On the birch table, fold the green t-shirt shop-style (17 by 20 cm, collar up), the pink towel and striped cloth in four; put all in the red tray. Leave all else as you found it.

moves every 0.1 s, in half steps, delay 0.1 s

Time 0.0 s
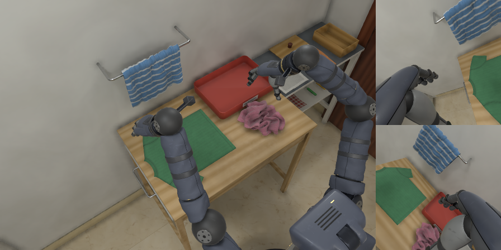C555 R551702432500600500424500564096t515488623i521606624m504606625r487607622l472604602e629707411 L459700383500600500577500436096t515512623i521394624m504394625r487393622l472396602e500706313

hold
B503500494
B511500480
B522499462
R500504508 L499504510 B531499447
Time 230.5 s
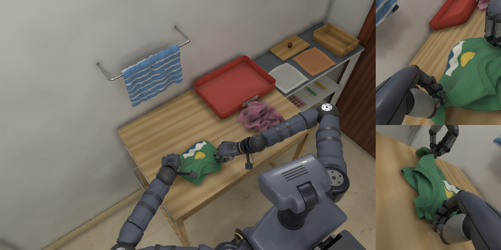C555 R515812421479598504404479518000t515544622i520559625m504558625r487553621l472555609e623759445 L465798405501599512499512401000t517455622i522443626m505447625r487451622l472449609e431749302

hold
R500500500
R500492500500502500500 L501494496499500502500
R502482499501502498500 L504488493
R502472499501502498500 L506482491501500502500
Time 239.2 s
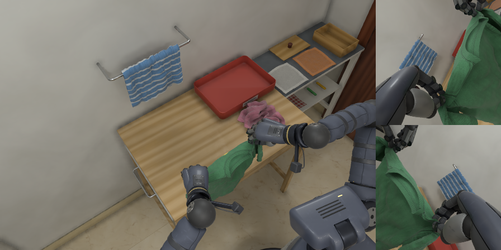C555 R541718387478593531410469530000t514545622i520559625m503559625r487553622l472554609e638709407 L491723355480593531495530405000t517455622i522443626m505447625r487451622l472449609e455724262

hold
hold
hold
hold
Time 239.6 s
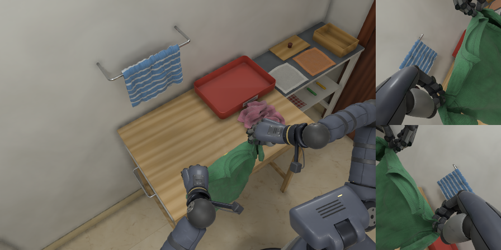C555 R541718387478593531410469530000t514545622i520559625m503559625r487553622l472554609e638709406 L491723355480593531495530405000t517455622i522443626m505447625r487451622l472449609e455724262

hold
hold
hold
hold
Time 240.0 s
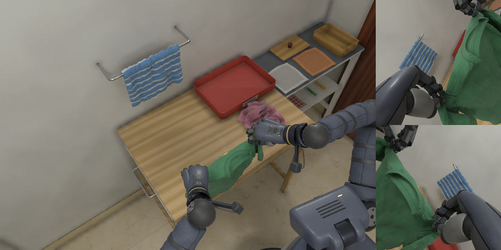C555 R541718387478593531410469531000t514545622i520559625m503559625r487553622l472554609e638709406 L491723355480593531495530405000t517455622i522443626m505447625r487451622l472449609e455724262

hold
hold
hold
hold
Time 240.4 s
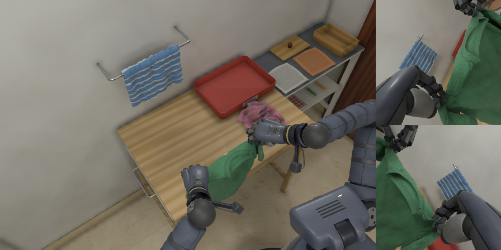C555 R541718387478593531410469531000t514545622i520559625m503559625r487553622l472554609e638709406 L491723355480593531495530405000t517455622i522443626m505447625r487451622l472449609e455724262

hold
hold
hold
hold
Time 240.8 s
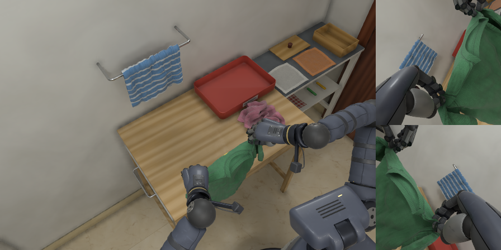C555 R541718387478593531410469531000t514545622i520559625m503559625r487553622l472554609e638709406 L491723355480593531495530405000t517455622i522443626m505447625r487451622l472449609e455724262

hold
hold
hold
R502506499497502497500 L502506494499498498500
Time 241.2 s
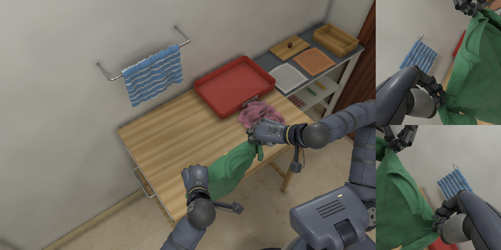C555 R541718387478593531410469531000t514545622i520559625m503559625r487553622l472554609e638709406 L491723355480593531495530405000t517455622i522443626m505447625r487451622l472449609e455724262

R506512493495504497500 L505512489495496497500
R506516491493504496500 L505516487493496494500
R506518491491504496500 L505520487493496494500
R506522493491504494500 L503526488493494494500
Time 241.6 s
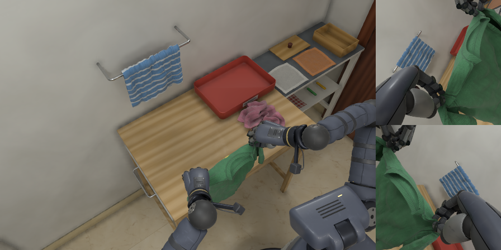C555 R542722385482595526410473535000t514545622i520559625m503559625r487553622l472554609e637709407 L492727352483595526499526403000t517455622i522443626m505447625r487451622l472449609e455725261

R503528495491506494500 L503530490493494494500
R501538498491506496500 L500538494493494494500
R499546502491506496500 L496546499493494494500
R498554506493508496500 L495556503493492494500
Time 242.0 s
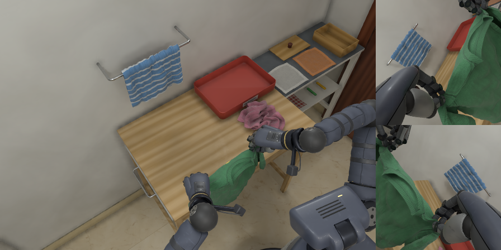C555 R542730385486597521411479540000t514545622i520558625m503559625r487553622l472554609e636710408 L492735351486597521504522402000t517455622i522443626m505447625r487451622l472449609e454727260

R496562507492508498500 L495560505495492495500
R496566509494506498500e501518511 L492562506495494495500
R495564511494506498500 L490562508495494495500
R492558514494506498500 L489560512497494497500
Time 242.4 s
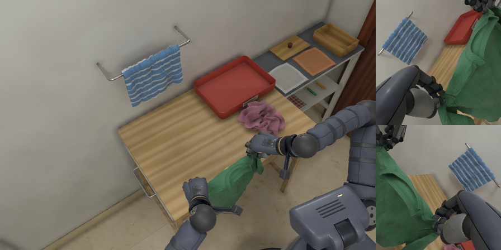C555 R541743386488598517413481545000t514545622i520558625m503559625r487553622l472554609e636714410 L491748352489598517510518402000t517455622i522443626m505447625r487451622l472449609e453731260

R489556520497506497500 L488556515499496498500e497516497
R486552523497506497500 L485552519497496497500
R483546525 L482546520499496498500
R485538527498504499500 L484540523499496498500
